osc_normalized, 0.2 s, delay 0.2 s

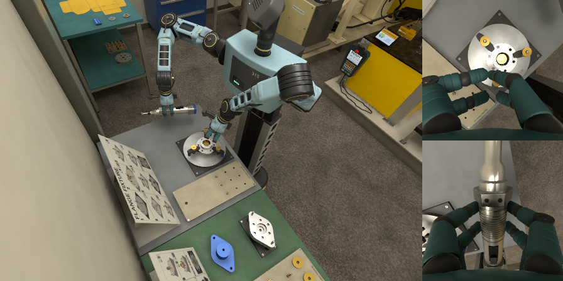R 322 -320 103, 1 0 -100, -56 -83 0, 30, tips 19 -23 130, 19 24 131, -19 24 131, -19 -23 130. L 311 -20 177, 15 -31 -94, -89 -46 1, 0, tips 1 0 132, 19 -13 105, -19 -12 105, -19 12 105. Base. Camera 845 428 1079, -45 -38 -81, -69 72 5

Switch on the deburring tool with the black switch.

[0.008, 0.163, -0.002, -0.005, 0.005, -0.355, 0.71, 0.000, 0.000, 0.000, 0.000, 0.000, 0.000, 0.000, 0.000, 0.000, 0.000, 0.000, 0.000, -0.021, -0.178, -0.013, -0.174, -0.092, -0.063, 1.00, 0.000, 0.000, 0.000, 0.000, 0.000, 0.000, 0.000, 0.000, 0.000, 0.000, 0.000, 0.000, 0.000, 0.000, 0.000]
